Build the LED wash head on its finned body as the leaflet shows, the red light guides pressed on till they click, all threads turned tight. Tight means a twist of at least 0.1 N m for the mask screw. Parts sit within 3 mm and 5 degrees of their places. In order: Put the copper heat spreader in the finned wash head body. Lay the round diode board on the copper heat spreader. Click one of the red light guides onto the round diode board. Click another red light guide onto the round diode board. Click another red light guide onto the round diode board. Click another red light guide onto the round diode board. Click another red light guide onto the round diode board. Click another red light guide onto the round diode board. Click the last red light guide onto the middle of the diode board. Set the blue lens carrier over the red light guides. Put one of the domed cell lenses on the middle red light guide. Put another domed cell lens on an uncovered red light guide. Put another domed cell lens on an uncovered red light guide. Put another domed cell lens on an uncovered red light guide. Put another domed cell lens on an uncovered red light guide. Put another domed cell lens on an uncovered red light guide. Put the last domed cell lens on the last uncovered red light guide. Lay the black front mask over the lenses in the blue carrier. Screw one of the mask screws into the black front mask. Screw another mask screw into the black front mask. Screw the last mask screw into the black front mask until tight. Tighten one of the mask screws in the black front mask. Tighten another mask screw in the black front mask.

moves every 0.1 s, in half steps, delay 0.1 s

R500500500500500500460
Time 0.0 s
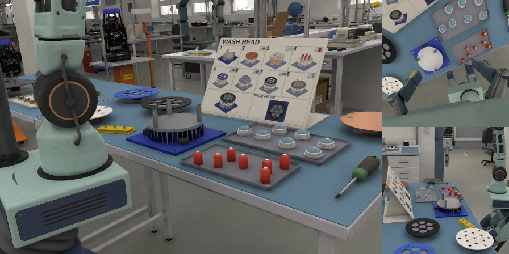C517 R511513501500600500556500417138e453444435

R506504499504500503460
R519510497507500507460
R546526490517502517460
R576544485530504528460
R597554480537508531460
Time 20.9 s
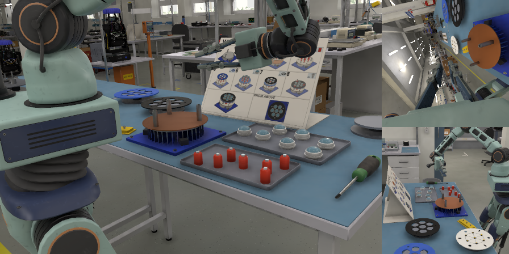C517 R513530506421520558516598488020e518455428

B504527509
B504530510
B505532511
B505534512
B505535512
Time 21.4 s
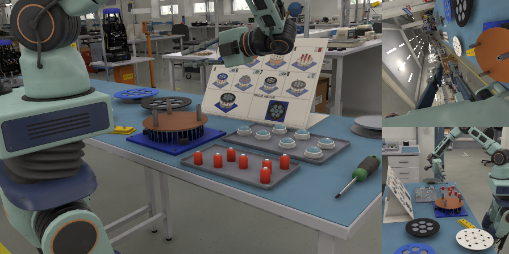C517 R503530523419520555517598489020e511455445

B505536512
B506537513
B506538513
B505538513
B505538513
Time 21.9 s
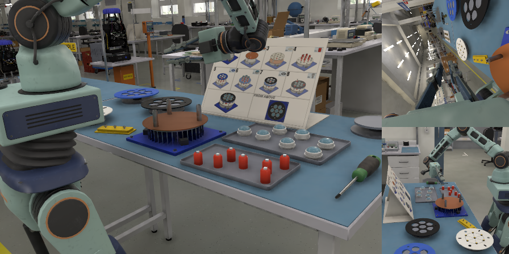C517 R489530545416520551517598490020e500455467

B505537513
B506535512
B505534512
B505532511
B504530510
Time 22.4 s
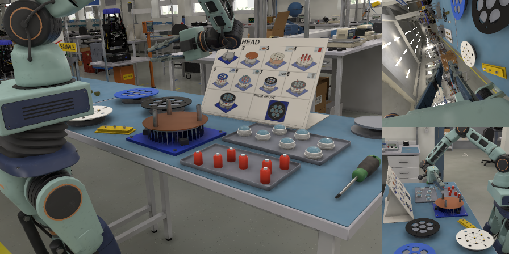C517 R474530565414520547518598491020e489455488

B504527509
B504524509
B503521507
B503518506
B502514505
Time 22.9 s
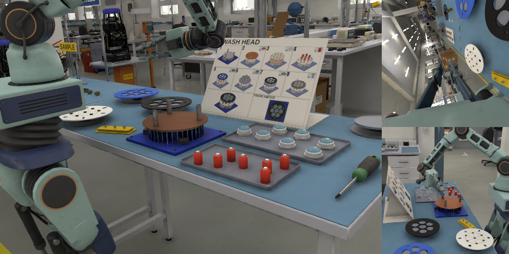C517 R462530580413520544518598491020e480455503

B501510504
B501507502
hold
hold
hold
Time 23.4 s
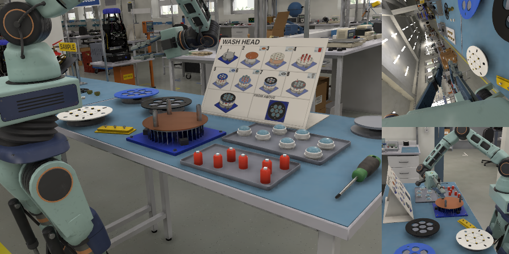C517 R458530585412520543518598491020e477455508

hold
hold
R494504499492498499540
R486512498483494495540
R472524499465490490540
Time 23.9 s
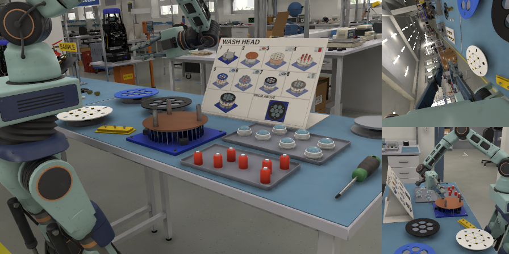C517 R458530584412521542519598489020e477454509

R458534497448486485540
R448538497441486477540
R446542497440488471540
R446544495443490466540
R444546494448492460540
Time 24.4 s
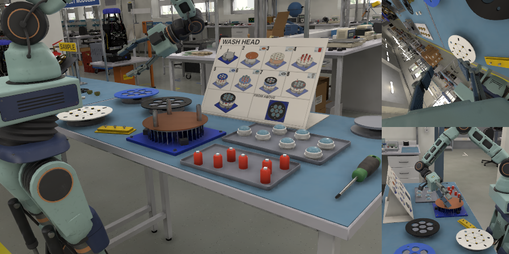C517 R446539584415550516537579451082e466444523

R442548496453494453500
R440548496460496448500
R436550495469498446500
R432554494478500441500
R428560495490502439500
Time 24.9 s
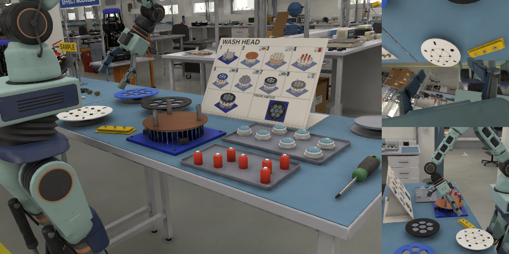C517 R430553582445582485564529429122e442431539

R421562498503504440500
R419564498516506446500
R423560501526506454500
R439544499526504470500e417492510
R459524501517502485500
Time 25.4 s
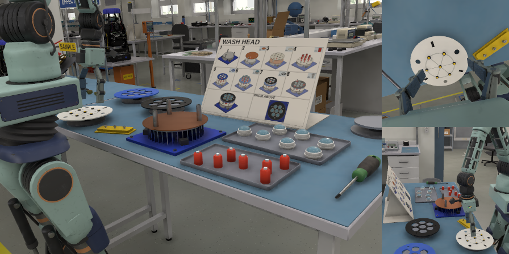C517 R409570582493599491567498425122e412424545

R484512501509500495500
R496504501
hold
R500500502500500500500
hold
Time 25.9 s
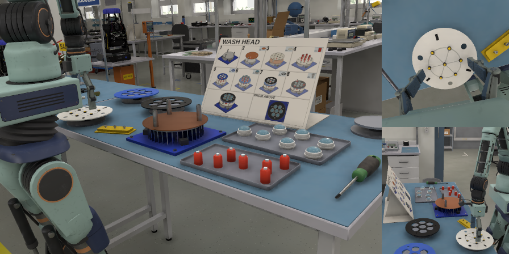C517 R403574582500600500566500425122e405424546

R500500500
hold
hold
R500504500
R500510500500502500500
R500518502
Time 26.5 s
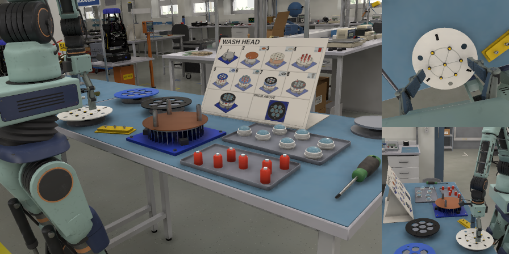C517 R403574582500600500566500425122e405424547

R500522502
R502518502
R502512502
hold
R500502500
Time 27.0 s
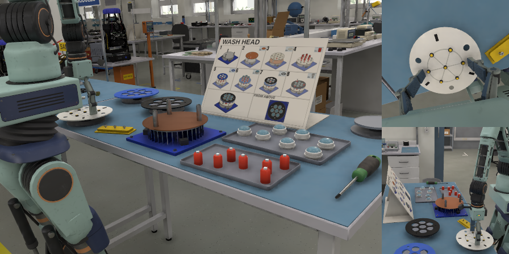C517 R403579582500600500566500425122e405427551

R500500500500502500486
hold
R500500500
hold
hold
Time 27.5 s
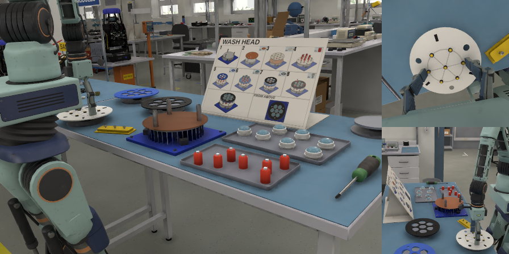C517 R403579582500600500565500424111e405427551

hold
R505496495500500500496
R514486490
R532460479500498500500
R549438466
R559426455500498500500
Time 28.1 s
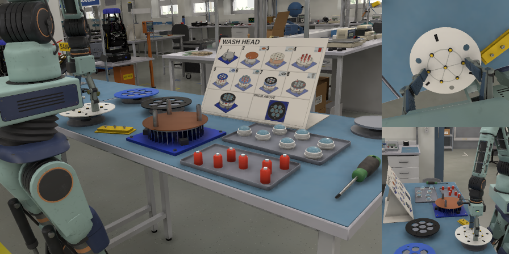C517 R409573579500600500566500425111e407424546

R561428454
R565436453
R572448450498498500500
R572470448
R570488449
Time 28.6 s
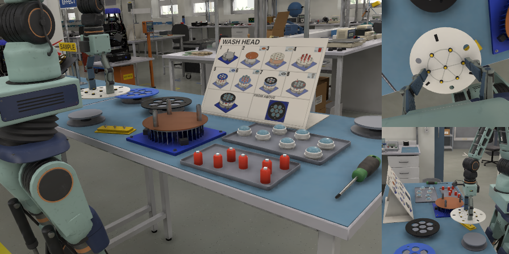C517 R427556565499600500567501426111e411413521

R572498450500498498500
R572500448
R572498450498498500500
R572498450498498500500
R574500450
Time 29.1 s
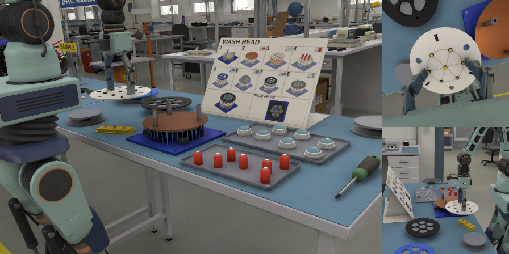C517 R447555551499600500568501427111e415412515

R572500450498498498500
R572500448
R572498448
R572498450500498500500
R572500450
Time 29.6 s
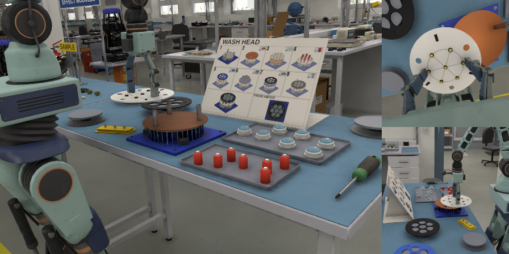C517 R467555537499600500570501428111e422413513

R572500450
R572498450498498498500
R567498453
R556500459
R537506472500498498500
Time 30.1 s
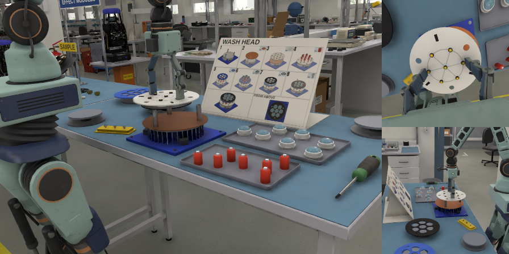C517 R486556523499600500571501429111e433416510

R521512485
R507508495
hold
hold
hold
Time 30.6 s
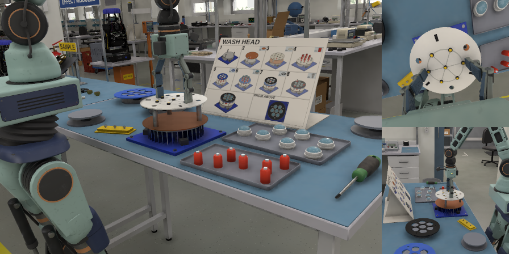C517 R490557520500600500571500430111e437418510

R500500500
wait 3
R500504502
R498508502
R498508502
R500508500
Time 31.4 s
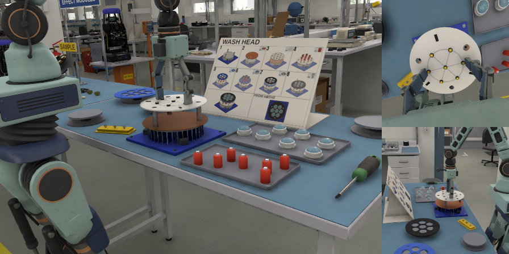C517 R490559521500600500571500430111e438419510

R500510500
R500512500
R500510500
hold
R500500500
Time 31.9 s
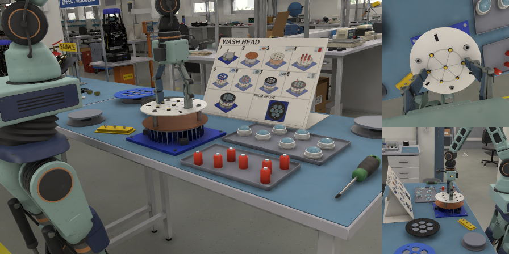C517 R490562521500600500571500430111e440420511

hold
R500500500
hold
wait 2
R500502500
R500508500
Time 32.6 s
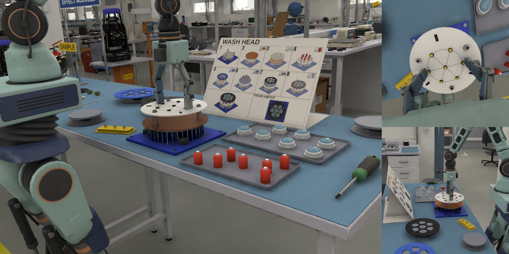C517 R490562521500600500571500430111e441420511

R498520500
R498530500
R500534500
R500532500
R500524500
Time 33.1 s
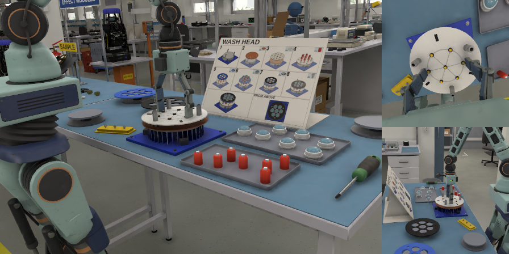C517 R490570521500600500571500430111e446423512

R500514500498502500510
R500504500498502500509
R500502500500500500500
hold
hold
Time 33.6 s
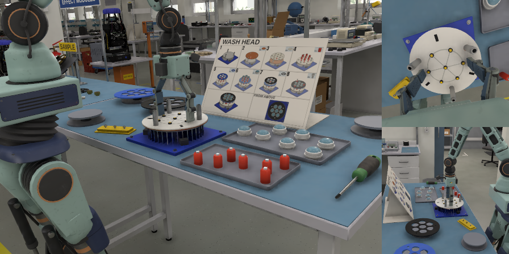C517 R490572521500600500571500430120e449425513

hold
R506472489500496500460
R517448473500492500460
R536450447500486500460
R552472426500480500460
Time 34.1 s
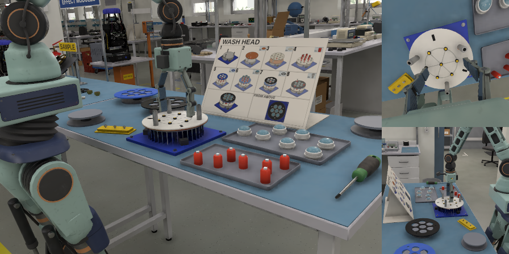C517 R492565516500600500574500433096e445423510

R560488415500476500460
R563496409500474500460
R560500411500474500471
R560502411500476500500
R560500411500476500500
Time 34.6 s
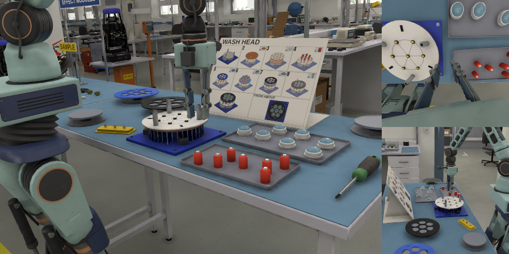C517 R509563492499600500588501452032e451425497

R560502411500476498500
R557518417500476498500
R552536426498478498500
R538548446498484498500
R522552467498492498500
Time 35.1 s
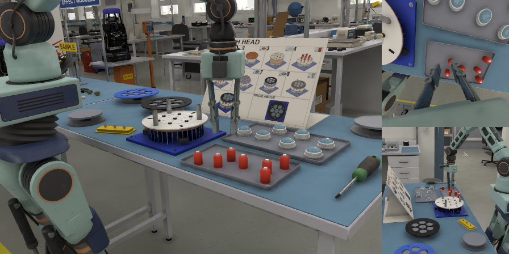C517 R524568470499600500596501472032e462436483

R510532488498496498500
hold
R500500500
hold
hold
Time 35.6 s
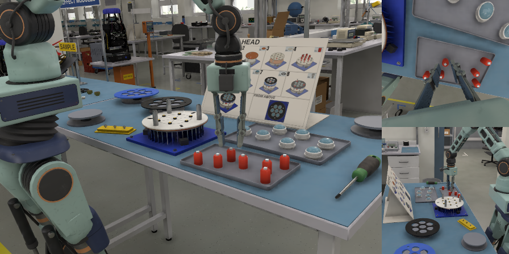C517 R526574467500600500597500475032e466441480

hold
R500506500
R500514500
R500528500
R500534500
R500530500
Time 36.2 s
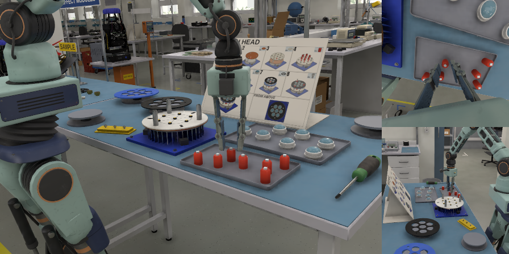C517 R526577467500600500597500475032e468443479

R502518500
R500508500
hold
R500500500502500500500
R500500500502500500468
